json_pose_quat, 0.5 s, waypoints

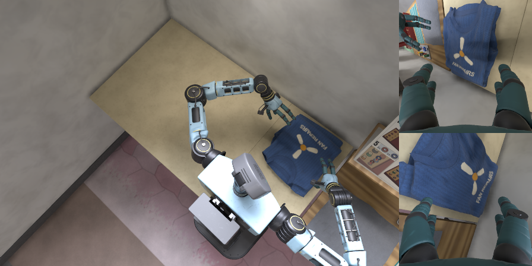R 402 -202 168, 43 49 -76, 70 35 62, 112, tips 19 -66 131, 19 66 131, -19 66 131, -19 -66 131. L 479 106 214, 0 -67 -74, 0 74 -67, 112, tips 19 66 131, 19 -66 131, -19 -66 131, -19 66 131. Base. Camera -130 -108 1700, 18 29 -94, 69 -72 -9
{"right": {"position": [0.402, -0.202, 0.168], "rotation": [0.072, 0.455, 0.820, 0.340], "gripper": 0.112, "thumb": [0.019, -0.066, 0.131], "index": [0.019, 0.066, 0.131], "middle": [-0.019, 0.066, 0.131], "ring": [-0.019, -0.066, 0.131]}, "left": {"position": [0.479, 0.106, 0.214], "rotation": [0.000, -0.001, -0.934, 0.359], "gripper": 0.112, "thumb": [0.019, 0.066, 0.131], "index": [0.019, -0.066, 0.131], "middle": [-0.019, -0.066, 0.131], "ring": [-0.019, 0.066, 0.131]}, "base": [0.000, 0.000, 0.000]}

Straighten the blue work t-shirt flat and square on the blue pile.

{"right": {"position": [0.411, -0.218, 0.147], "rotation": [0.058, 0.320, 0.835, 0.445], "gripper": 0.111, "thumb": [0.019, -0.065, 0.132]}, "left": {"rotation": [-0.001, -0.001, -0.934, 0.358]}}
